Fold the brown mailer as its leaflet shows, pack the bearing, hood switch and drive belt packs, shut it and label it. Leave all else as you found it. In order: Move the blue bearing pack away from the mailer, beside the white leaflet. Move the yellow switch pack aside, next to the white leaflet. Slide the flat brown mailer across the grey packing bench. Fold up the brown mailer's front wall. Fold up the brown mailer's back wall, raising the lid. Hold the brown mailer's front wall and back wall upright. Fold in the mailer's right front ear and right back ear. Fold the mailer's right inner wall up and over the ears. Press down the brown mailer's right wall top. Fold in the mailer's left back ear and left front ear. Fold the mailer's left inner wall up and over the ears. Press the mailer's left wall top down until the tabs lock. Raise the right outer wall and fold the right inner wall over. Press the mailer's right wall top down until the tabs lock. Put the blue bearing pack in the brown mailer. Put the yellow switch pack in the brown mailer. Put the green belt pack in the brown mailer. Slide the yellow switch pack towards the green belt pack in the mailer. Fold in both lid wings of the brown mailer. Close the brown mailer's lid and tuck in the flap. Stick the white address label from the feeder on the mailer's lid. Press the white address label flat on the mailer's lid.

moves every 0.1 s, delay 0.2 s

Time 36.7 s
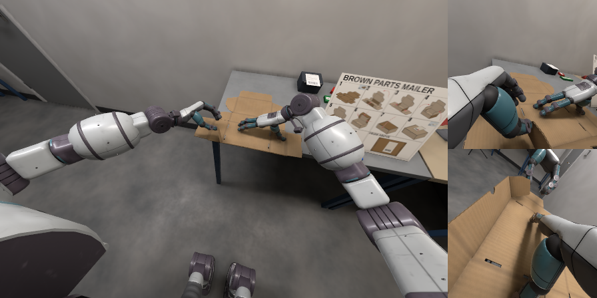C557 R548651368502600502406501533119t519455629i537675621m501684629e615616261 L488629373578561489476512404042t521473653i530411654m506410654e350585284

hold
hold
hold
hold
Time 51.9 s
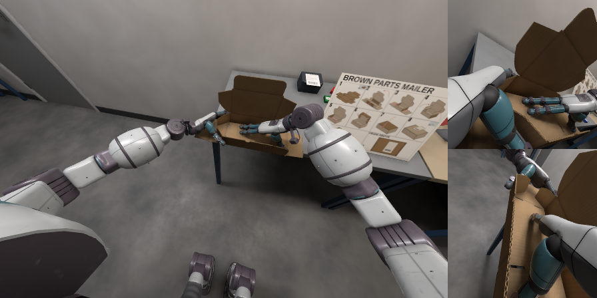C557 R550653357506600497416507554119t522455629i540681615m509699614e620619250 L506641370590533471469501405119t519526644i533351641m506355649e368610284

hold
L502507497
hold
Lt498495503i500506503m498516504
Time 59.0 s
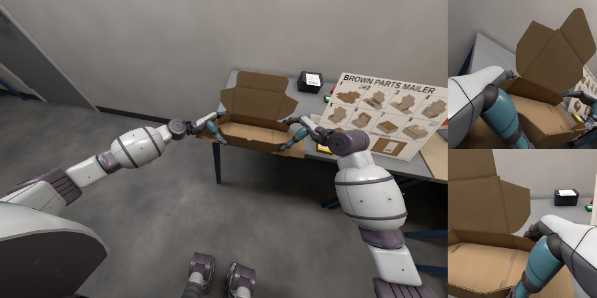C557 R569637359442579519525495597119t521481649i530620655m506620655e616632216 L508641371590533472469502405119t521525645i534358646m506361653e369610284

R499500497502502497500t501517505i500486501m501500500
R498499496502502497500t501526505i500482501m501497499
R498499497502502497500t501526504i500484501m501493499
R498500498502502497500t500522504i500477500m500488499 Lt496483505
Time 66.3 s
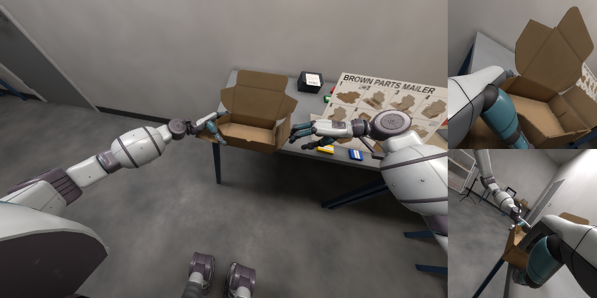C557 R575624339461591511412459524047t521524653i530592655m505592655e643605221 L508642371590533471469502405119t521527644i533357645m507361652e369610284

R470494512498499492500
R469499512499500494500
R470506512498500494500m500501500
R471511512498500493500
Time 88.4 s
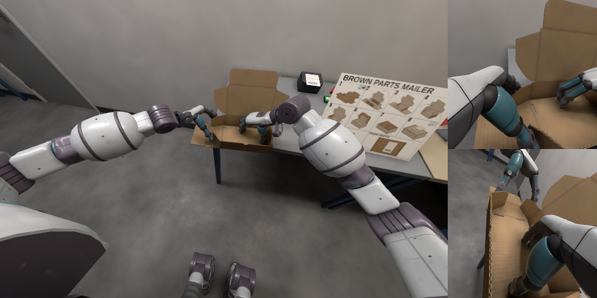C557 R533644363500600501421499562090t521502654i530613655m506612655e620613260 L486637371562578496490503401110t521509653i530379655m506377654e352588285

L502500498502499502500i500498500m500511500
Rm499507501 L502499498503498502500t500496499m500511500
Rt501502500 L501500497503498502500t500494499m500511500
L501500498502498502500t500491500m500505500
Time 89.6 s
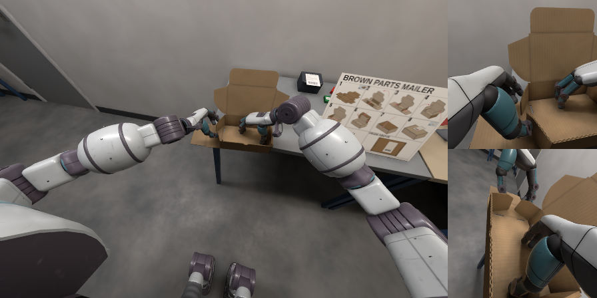C557 R533644362500600501421499562090t521502653i530613655m506613654e620613260 L490634367554583513498516401053t522472652i530393656m506405653e356597281

L526501499500500503500t501500500m500499500
Rm499509502 L526501499499501502500t500509502m500495501
L527501500498502502500t500512502i500499500m500496501
L521502500t500511502i500497500m500497501e518508513
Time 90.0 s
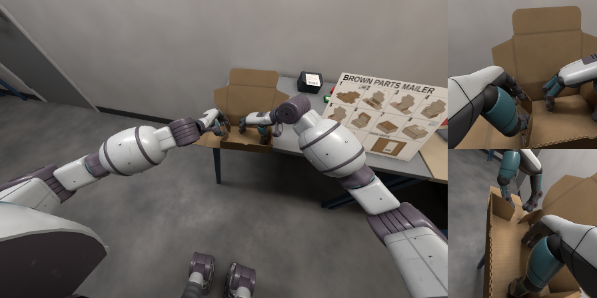C557 R533644362500600501421499561090t521502653i530613655m506613654e620613260 L500634365549585516500519402034t522462650i529406654m506409653e366607285

Rt502502501 L511502501t500508501i500496500m500497501e509502508
Lt500506501i500496500e502500502
Lt500505500i500497500
Rm499510501 Li500497500m500499500
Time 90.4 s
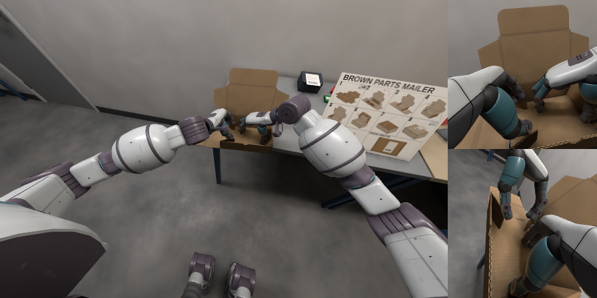C557 R533644362500600501421499561090t521503653i530613655m506613655e620613260 L508634365548587514498517402051t521475653i529404654m506404654e373610290

Lt500503500
Lt500503500m500499500
L500503503i500498500
hold
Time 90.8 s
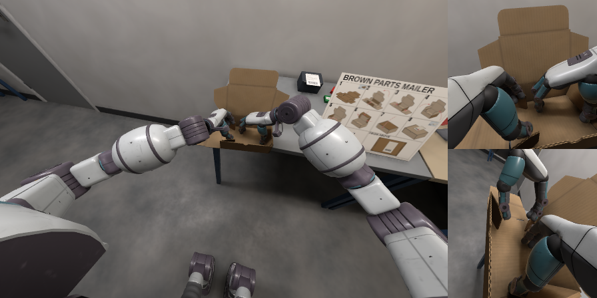C557 R533644362500600501421499561090t521503653i530613655m506613654e620613260 L508634365548587514498517402056t521479653i529402654m506403654e373611290

hold
hold
Lt500502500i500498500m500499500
Rt501501500m499511501 Lt500506500i500496500m500496500
Lt500510500i500494500m500492500
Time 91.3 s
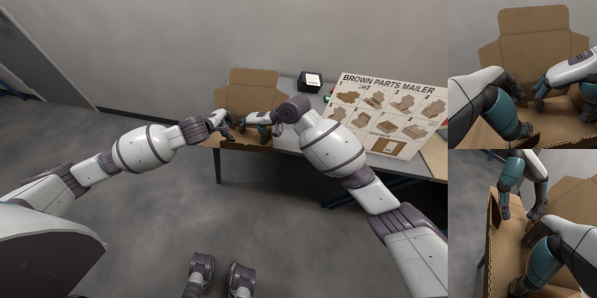C557 R533644362500600501421499561090t521503653i530613655m506613654e620613260 L508634365548586514498517402058t521480653i529401654m506402654e373611290

Lt500510500i500494500m500492500
Lt500508500i500494500
Lt500506500
Li500496500
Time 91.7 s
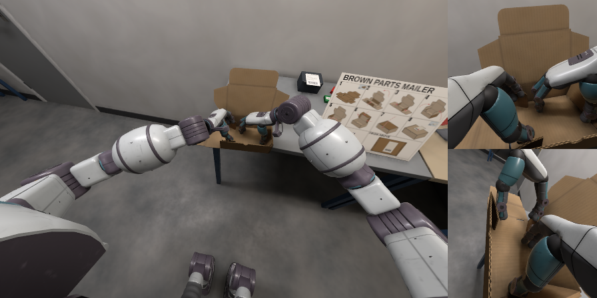C557 R533644362500600501421499561090t521503653i530613655m506613654e620613260 L508634365548586514498517402073t521489653i530395654m506394654e373611290

Lt501503500
Rt501500500
Li501499500
Rm499512501 L490500503499501501500
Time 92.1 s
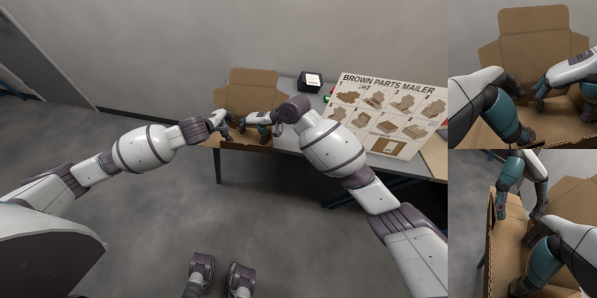C557 R533644362500600501421499561090t521503653i530613655m506613654e620613260 L508634365548586514498517402079t521492653i530392654m506393654e373611290

L473497505498503503500t500501501i501499501
L459495506499506503500t500500501
L455495506499508503500i500500501e456454491
Rt501500501 L457496503501512504500t500497500i499501500m500501500e457448490
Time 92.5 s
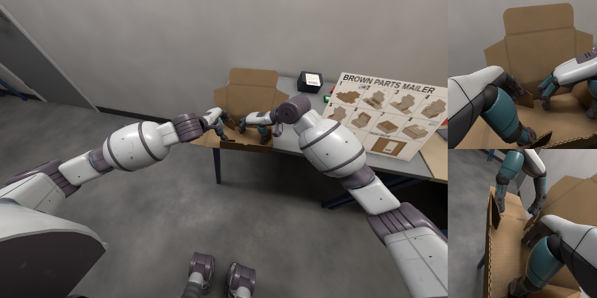C557 R533644362500600501421499561090t522503653i530613655m506614654e620613260 L500633365546588511494516401080t522493654i531391655m506393654e368606289

Rm499510501 L460497500505518505500t500491500i499505500m500503500e458444488
Rm499509501 L463499496509523505500t499500499i500499499m500499500e461442486
Rm499506500 L467501493510526505500i500497499m500499500
Rt500504500i500498500m500499500 L471501493510527505500t500503499i500499499
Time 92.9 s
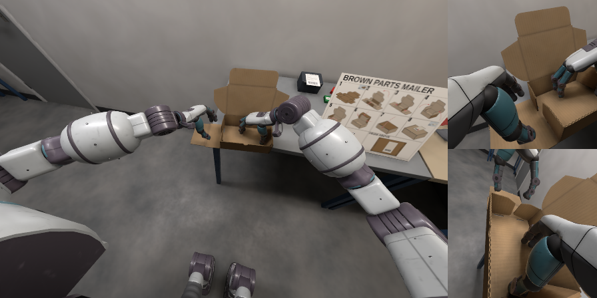C557 R533644363500600501421499562091t521503654i530613655m506616655e620613260 L482631365542590507472520406073t522488654i530394655m506395654e350585285

Rt500508500i500495500m500497500 L477501495509522503500
Rt500510500i500494500m500496500 L483501497507516502500i500502500
Rt500510501 L487502497505513502500
Rt500508501i500496501 L489502498504512502500
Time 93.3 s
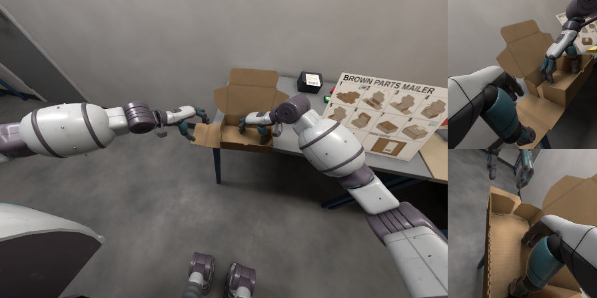C557 R533644363500600501421500562092t521502653i530612654m505615654e620613260 L470631361539592507441530425077t521491653i530392654m506393654e340564280

Rt500506501i500498501m500497501 L488502498504512503500
Rt500505500i500499500m500498500 L488502497505512503500
Rm500499500 L488503498505512501500
L488504498504511501500
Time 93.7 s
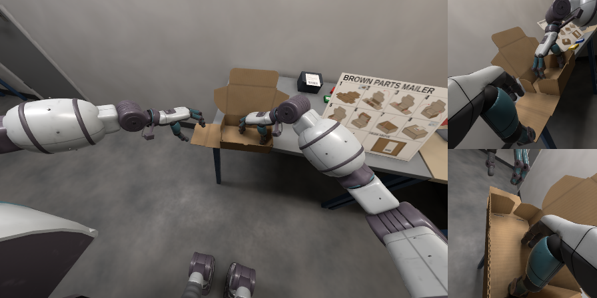C557 R533644363500600501421499562091t521502653i530612655m505614654e620613260 L464631360536593507427533440077t522491653i530393654m506393654e337556279

L488504497504511501500
Rt500504501m500498501 L488504497505511501500
Rt500503501i500500501 L489505497505511500500
L488509497505510498500
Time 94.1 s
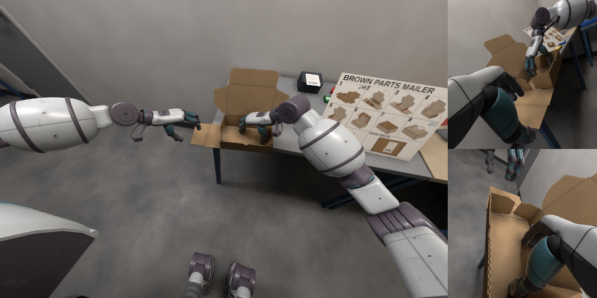C557 R533644363500600501421500562092t521501653i530612654m505615653e620613260 L460632358536593508419536453077t522491653i530393654m506393654e335553277

L487515497504508495500
L486518497504507492500
Rt500506501i500498500m501497501 L486518497505507492500
Rt500507501i500497500 L487517498505506492500
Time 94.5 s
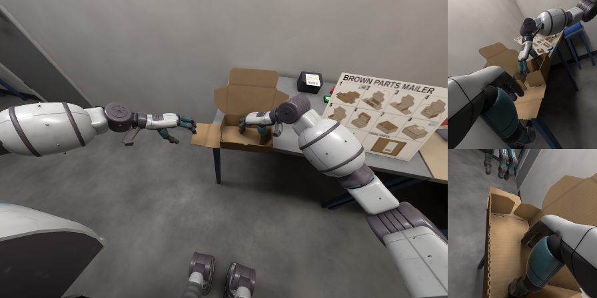C557 R533644363500600501421499562091t521502653i530612655m505614654e620613260 L453636356542590510415543470077t522491653i530393654m506393654e334554274

L490516499503504492500
Rt500508500m500497500 L493515500502502493500e502521491
L494515500502501493500e503527488
L494516499501501493500e503530484
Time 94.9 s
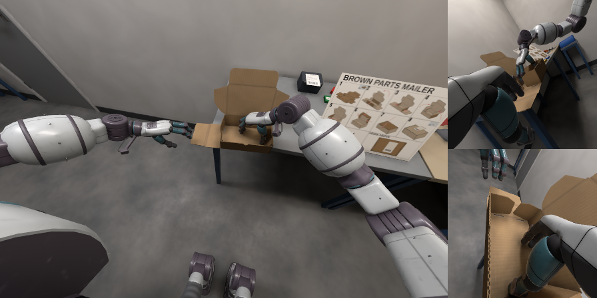C557 R533644363500600501421499562091t521502654i530612655m506614654e620613260 L449642354554583512419555479077t522491653i530393654m506393654e334559270

L494515499501501493500e505531485
Rt501506501i500498500 L493515500502501494500e506529486
Rt500505501i500499500m500498501 L493515500502501494500e507528487
Rt500504501 L494515499501501493500e508528488
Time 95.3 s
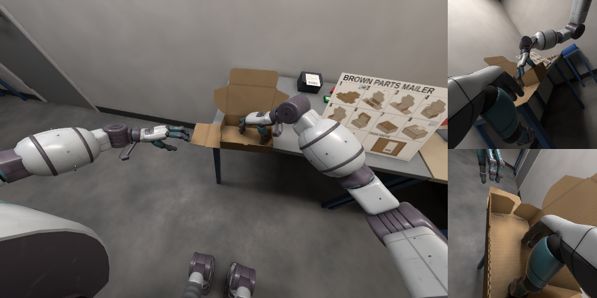C557 R533644363500600501421499562091t521502653i530612655m505614654e620613260 L447647353562578513425563482077t522491653i530393654m506393654e336572264

Rt500503500i501500500 L494522499502501489500e515541485
L493534500503501484500e527561481
Rt500504500 L496543500504500482500e539573481
Rt500503500 L508543500504498483500e548574480
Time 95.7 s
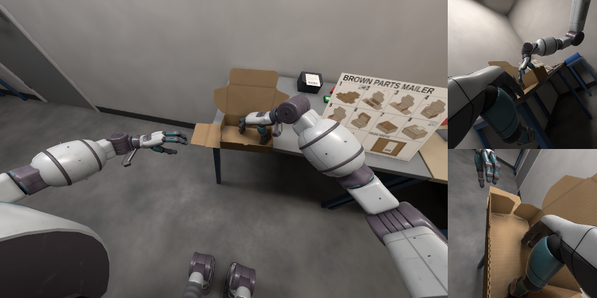C557 R533645363500600501421499562091t521501653i530612655m505614654e620613260 L443655353573566515435575486077t522491653i530393654m506393654e340586258

L522535501503496486500e552568480
Ri500501500 L534523501502494491500e548555477
Rt500503501 L535512500501494495500e538540477
Rm500499501 L522504501500496498500e521521485
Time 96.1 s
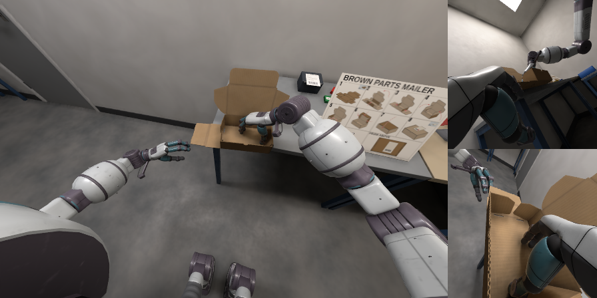C557 R533644363500600501421499562092t521501653i530612655m506614654e620613260 L449670353586546521455589489077t522491653i530393654m506393654e359616249

hold
hold
Rt500502500
hold
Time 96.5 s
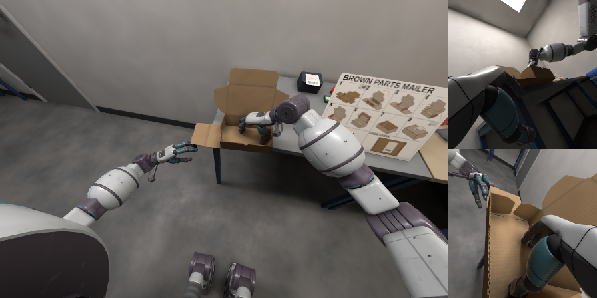C557 R533644363500600501421499562091t521501653i530612655m506614654e620613260 L457671353586543525458590487077t522491653i530393654m506393654e369627243

L501501501
L501501500
hold
L501501501
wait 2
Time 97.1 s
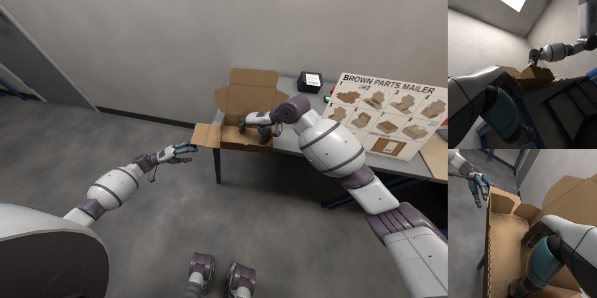C557 R533644363500600501421499562091t521501653i530612655m506614654e620613260 L457671352586544525458590487077t522491653i530393654m506393654e369627243

L501500501t500498500i500501500
L503493502t500495500i500505500m500504500e502502495
L504485502500500501500t500491500i500508500m500507500e503503491
L505479502499500502500t500489500i500510500m500510500e501502490
L506475502499501504500t500490500i500510500m500511500e499500491
L506470502498502506500t500498500i500502500m500501500e495496494
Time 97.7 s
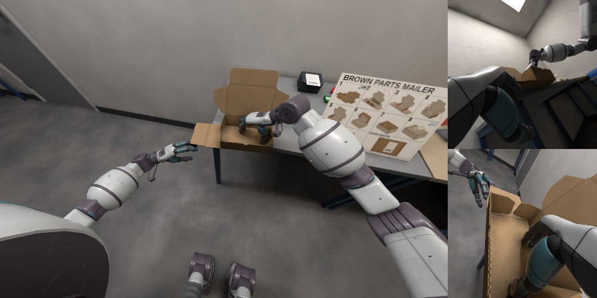C557 R533644363500600501421499562092t521501653i530612655m506614654e620613260 L458667352586544525458590487068t522486653i530398654m506397654e370627241

L506465502498504508500t500491499i500506499m500502499e484487503
L507463502498506510500t501482497i500512498m500505498e473475514
L509464503497507512500t501479496i500514498m500507498
L511464504497508513500t501485497i500511498m500507499
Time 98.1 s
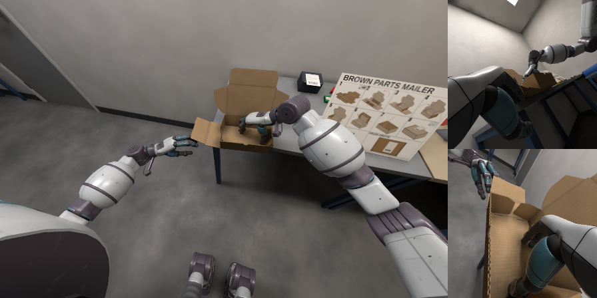C557 R533644363500600501421499562092t521501653i530612655m506614654e620613260 L460654353583552521450585486052t522477653i530406654m506405654e366625239

L512464505498509514500t499513503i500492502m500498502
L514464506498511515500m500495503e475455546
L516466507498512517500m500494503e482456551
L517471508499512518500m500496501e497471548
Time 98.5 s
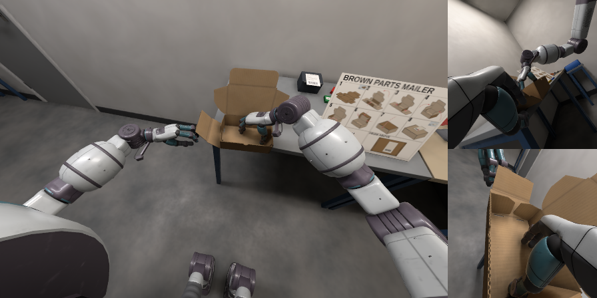C557 R533644363500600501421499562092t521501653i530612655m505614654e620613260 L464639353573568510433573491025t523461650i530418653m506413653e354609252

L520475507500512519500m500497500e512490545
L525478505500511521500e521501544
L529481503501509522500e528506544
L531485502501505518500e527506539
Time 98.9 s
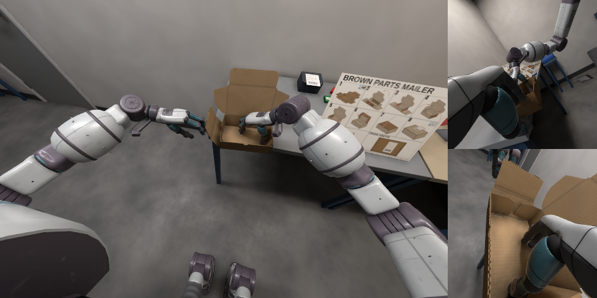C557 R533644363500600501421499562092t521501653i530612655m506614654e620613260 L470627354553585498415553504047t521476653i530408655m506407655e351597273

L532490502501502513500m500500499
L533496501501501508500
L533500502501500506500
L532506501500500507500m500500501
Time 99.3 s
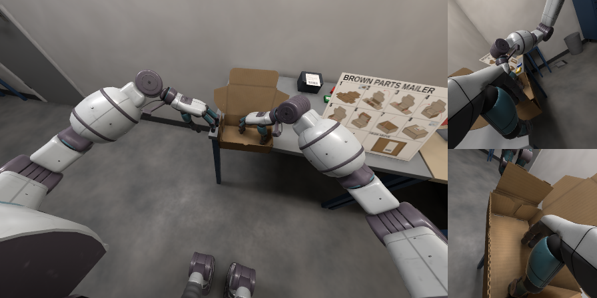C557 R533644363500600501421499562092t521501653i530612655m506614654e620613260 L482620355528596496405528512048t522476653i530408655m506407655e362598290

L531511502501500507500m500499501
L527516503501500507500
L521519503501500507500
L514522503501500508500
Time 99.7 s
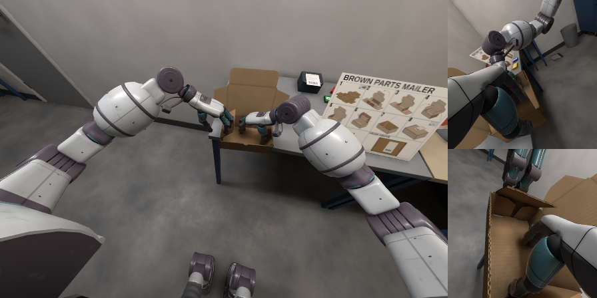C557 R533644363500600501421499562092t521501653i530612655m505614654e620613260 L495622355517598497402517513046t522476653i530411654m506408655e373601299

L509524503501500508500i500497500
L507524504501500506500i500499500
L506522504500500504500
L504514504i500501500
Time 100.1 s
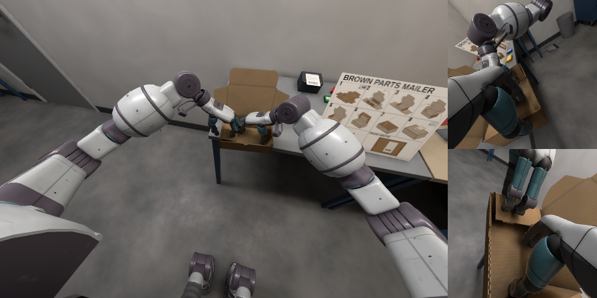C557 R533644363500600501421499562092t521501653i530612655m505614654e620613260 L501630355506600499401506513047t522476653i530408655m506409654e381604305

hold
hold
Lm499501500
L500502502i500502500
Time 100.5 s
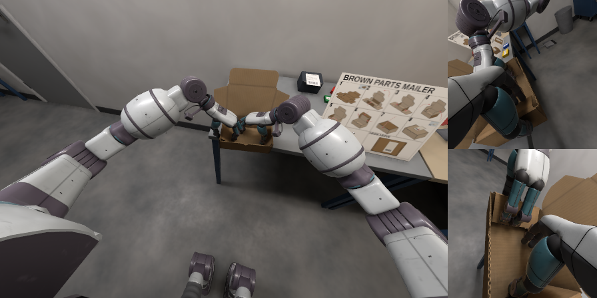C557 R533644363500600501421499562092t521501653i530612655m505614654e620613260 L502635356503600499401503513049t522477653i530408655m506407655e383605305

L497504502i500505500
L494505503500499499500
L493505503t500494499i500502499m501502499
L494505502t500493499i500503499m501502499
L495505502t500494499i500504499m501503499
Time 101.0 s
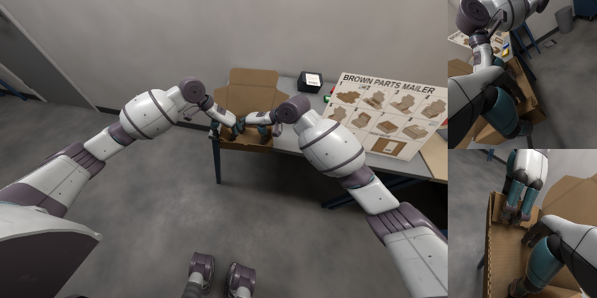C557 R533644363500600501421499562092t521501653i530612655m506614654e620613260 L501636356503600499401503513047t522476653i530410655m505407655e382605304

L496505502m500502500
L496504502t500498500m500502500
L496504502i500504500m500502500
L496504503t500498500
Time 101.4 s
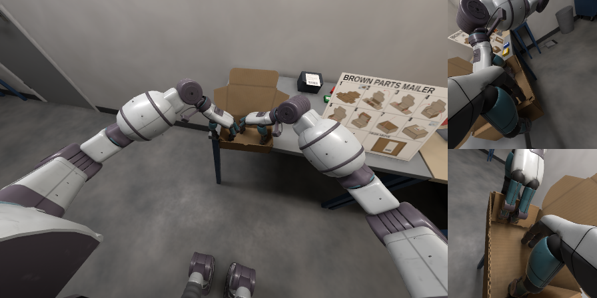C557 R533644363500600501421499562092t521501653i530612655m506614654e620613260 L499637356504600499401504512040t522470652i530410654m506409654e380605303

L497504503i500505500m500503500
L498503502t500498500i500505499
L498503502i500505499m500503500
Lt500498500i500505499
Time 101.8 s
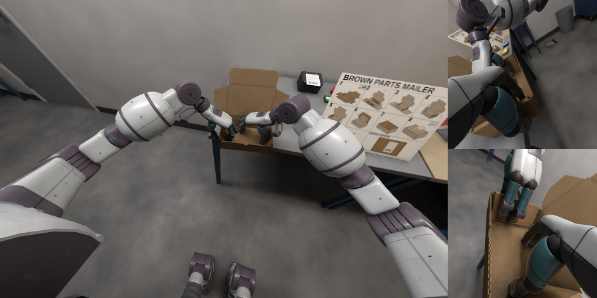C557 R533644363500600501421499562092t521501653i530612655m506614654e620613260 L498638357504600499401504512037t522468652i530411655m506410654e379605302

L499503502
hold
hold
hold
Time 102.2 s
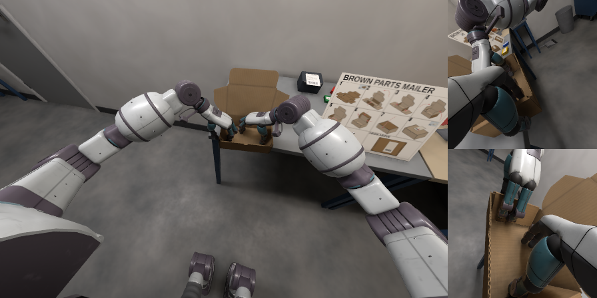C557 R533644363500600501421499562092t521501653i530612655m506614654e620613260 L497639357504600499401504512033t522466652i530413654m506412654e379605302

hold
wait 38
Lt500499500i500505500m500503500
hold
hold
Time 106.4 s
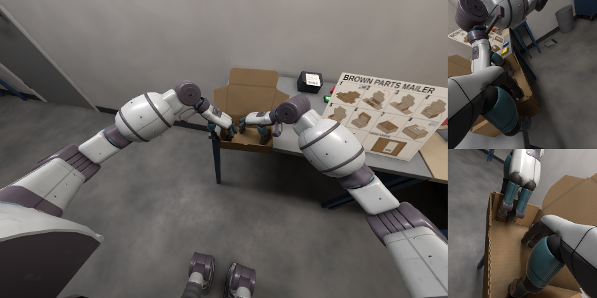C557 R533644363500600501421499562092t521501653i530612655m506614654e620613260 L497639357504600499401504512033t522466652i530413654m506412654e379605302

Lt500497499i500506499m500503499
Lt500496499m500504499
Lt500495499i500507498
Lt500496499i500507498
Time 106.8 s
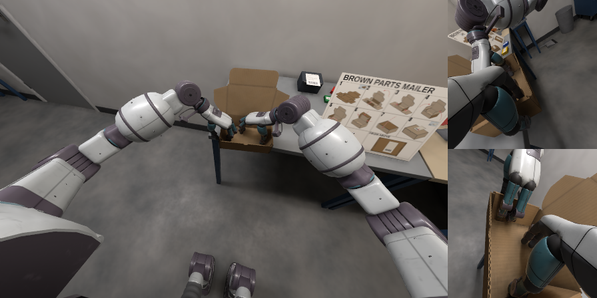C557 R533644363500600501421499562092t521501653i530612655m506614654e620613260 L497639357504600499401504512030t522465652i530415655m506414655e379605302

Lt500496499i500507498m500503499
Lt500496499i500507498m500503499
Lt500496499i499508498m500504499
Lt500495499
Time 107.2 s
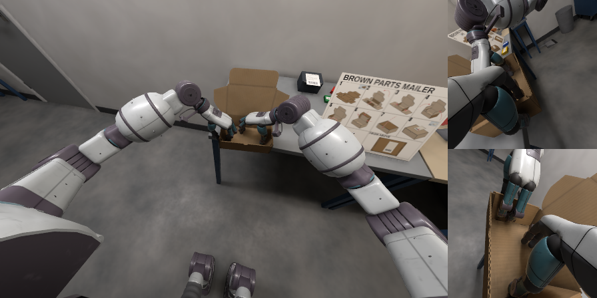C557 R533644362500600501421499562092t521501653i530612655m506614654e620613260 L497639357504600499401504512023t523460651i530417654m506416654e379605302

Lt500494499i500509498m500504499
Lt500493498i500509498m500504499
Lt501492498i500509498m500504499
Lt501491498i500510498m500504499
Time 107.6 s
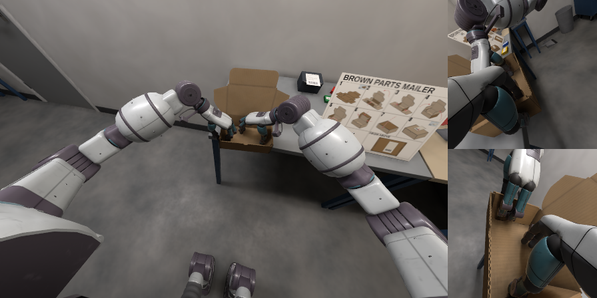C557 R533644363500600501421499562092t521501653i530612655m506614654e620613260 L497639357504600499401504512019t522458651i530419654m506418654e379605302

Lt501490498i500510498m500504499
Lt501489497i500511497m500505499
Lt501488497i499512497m500506499
Lt501487496i499513496
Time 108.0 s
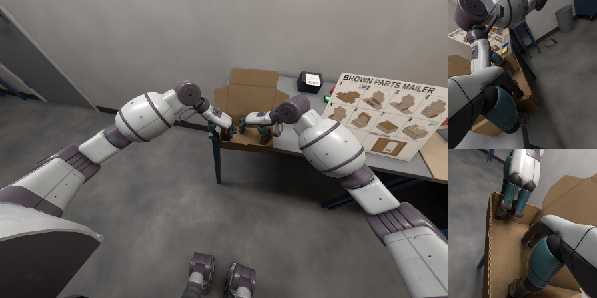C557 R533644363500600501421499562092t521501653i530612655m506614654e620613260 L497639357504600499401504512016t522457651i530421654m506420654e379605302

Lt501485495i499513496m500506498
Lt501484495i500514496m500506498
Lt501483495i500514496m501507498
Lt502482494i500515496
